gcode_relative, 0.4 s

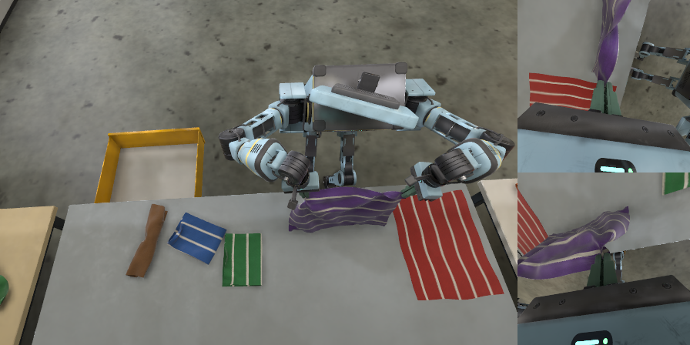R 494 -221 1091, -1 24 -97, -4 -97 -24, 2. L 492 115 1090, -1 -22 -98, -100 -2 2, 3. Base. Camera 863 -330 2000, -45 -5 -89, -1 100 -5

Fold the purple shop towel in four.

T1 G91 G1 X-11.5 Y-7.3 Z57.8 A2.6 B2.1 C1.1 S0.0
T2 G91 G1 X-11.9 Y3.3 Z57.9 A-2.7 B1.9 C-0.9 S4.7
